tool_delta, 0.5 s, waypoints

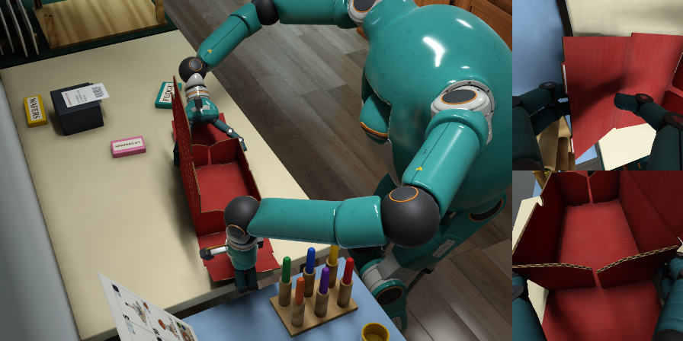R -112 991 1149, 20 53 -82, -98 6 -20, 126, tips 0 -87 137, 12 80 142, -12 81 143. L -28 1019 810, -5 97 25, -24 -25 94, 37, tips 0 27 129, 12 -27 130, -12 -27 131. Base. Camera 1039, 0 67 74, 100 -1 0

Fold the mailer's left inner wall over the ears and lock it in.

R500500500499500501500t500515507i500488505m500479507 L499521478501500500498t500499500i500501500m500501500 B500500500
